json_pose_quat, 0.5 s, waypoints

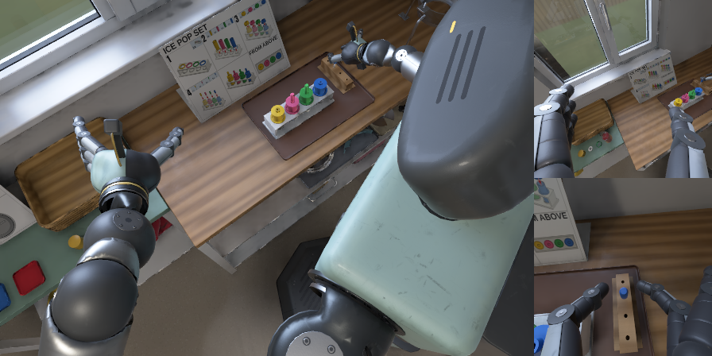R 456 -621 913, 68 -31 -66, -39 -92 3, 38, tips 0 -29 145, 23 102 129, 0 27 146, -23 102 129. L 498 121 1407, 70 -56 -45, -70 -65 -28, 126, tips 0 76 145, 23 -74 147, 0 -74 147, -23 -74 147. Base. Camera 130 212 1902, 25 -28 -93, -83 -56 -6
{"right": {"position": [0.456, -0.621, 0.913], "rotation": [0.097, 0.894, -0.175, 0.401], "gripper": 0.038, "thumb": [0.000, -0.029, 0.145], "index": [0.023, 0.102, 0.129], "middle": [0.000, 0.027, 0.146], "ring": [-0.023, 0.102, 0.129]}, "left": {"position": [0.498, 0.121, 1.407], "rotation": [0.092, 0.748, -0.407, 0.517], "gripper": 0.126, "thumb": [0.000, 0.076, 0.145], "index": [0.023, -0.074, 0.147], "middle": [0.000, -0.074, 0.147], "ring": [-0.023, -0.074, 0.147]}, "base": [0.000, 0.000, 0.000]}

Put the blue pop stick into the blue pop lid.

{"right": {"position": [0.456, -0.621, 0.879], "gripper": 0.024, "thumb": [0.000, -0.021, 0.145], "index": [0.023, 0.103, 0.129], "middle": [0.000, 0.019, 0.146], "ring": [-0.023, 0.103, 0.130]}}
